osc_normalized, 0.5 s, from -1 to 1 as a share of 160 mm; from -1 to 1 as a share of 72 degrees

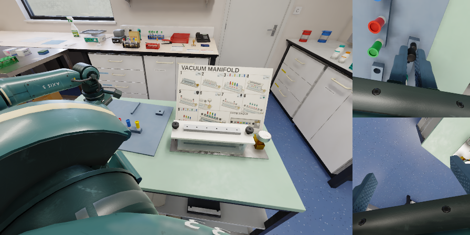R 397 -127 443, 0 0 -100, 0 100 0, 110. L 178 599 107, 0 0 -100, -81 -58 0, 12. Base. Head 47 40. Camera 87 62 513, 52 56 -64, 74 -68 0

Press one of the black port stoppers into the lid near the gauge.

[0.000, 0.000, 0.000, 0.000, 0.000, 0.000, -1.00, 0.582, -0.629, 0.190, 0.003, -0.003, 0.021, 1.00, 0.000, 0.000, 0.000, 0.000, 0.000]
